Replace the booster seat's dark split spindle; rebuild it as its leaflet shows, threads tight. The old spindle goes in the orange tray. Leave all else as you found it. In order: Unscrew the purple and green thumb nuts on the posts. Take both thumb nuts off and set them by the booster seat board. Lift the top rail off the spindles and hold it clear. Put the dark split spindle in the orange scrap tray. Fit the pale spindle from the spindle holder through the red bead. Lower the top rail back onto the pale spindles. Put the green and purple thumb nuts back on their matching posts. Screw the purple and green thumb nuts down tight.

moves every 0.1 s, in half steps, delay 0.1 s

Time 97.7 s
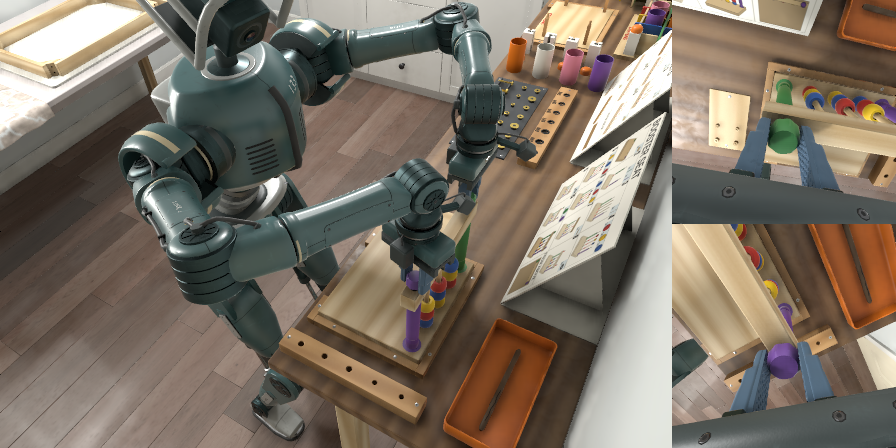C546 R520681389500600500567499426029e452626356 L549681435501600500444500417029e552631509

R500500500501408501500 L497500500500406500509e497486500
R499500499500386500500 L497500500501384499500
R500500500501384499500 L500500500501384499500
R500500500501382499500 L500502500500384500500
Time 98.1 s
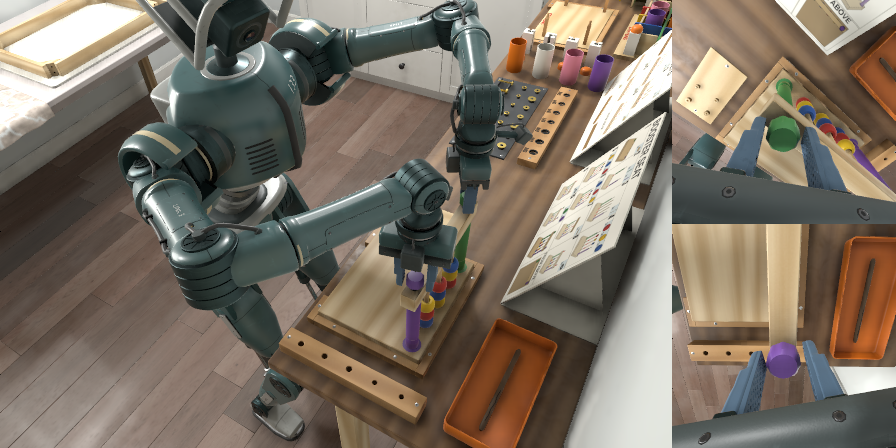C546 R520681389500600500599500490039e452628356 L549681434501600500514500401038e551629509

R500500500500384500500e501508499 L500500500500384500500e496484501
R500500500500384500500 L501500501500384500500
R500500500500384500500 L500500500500384500500
R500500500501384499500 L500500500501384499500
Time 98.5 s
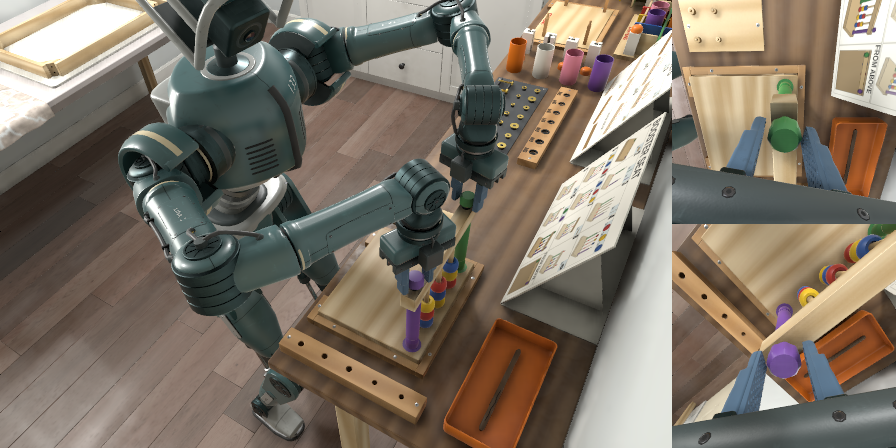C546 R520681389500600500574500567039e452631355 L549681434500600500583500444038e550626509

R500502500501384499500 L500500500501384499500e494482500
R500500500501384499500 L500500500499384499500
R500500500500384500500 L500498500499384499500
R500500500500384500500e499504499 L500500500500384500500
